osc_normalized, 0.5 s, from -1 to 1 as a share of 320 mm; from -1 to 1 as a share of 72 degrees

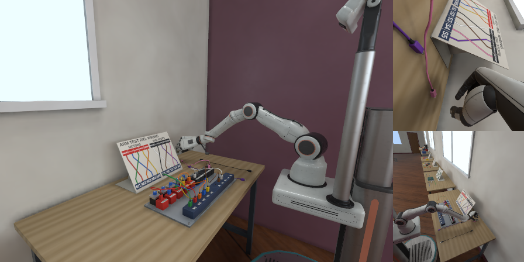R 959 -150 81, 75 -35 -57, 49 86 12, 8, tips 21 45 176, 22 88 178, 8 62 105, -14 57 93, -30 56 84. Base. Camera 69 1027 533, 52 -83 -19, -85 -53 2

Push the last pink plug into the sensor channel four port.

[-0.101, 0.062, -0.191, 0.000, 0.000, -0.005, 0.88, 0.000, 0.000, 0.000, 0.003, 0.003, 0.000, 0.000, 0.000, 0.000, 0.000, 0.000, 0.000, 0.000, 0.000, 0.000, 0.000, 0.000, 0.000]
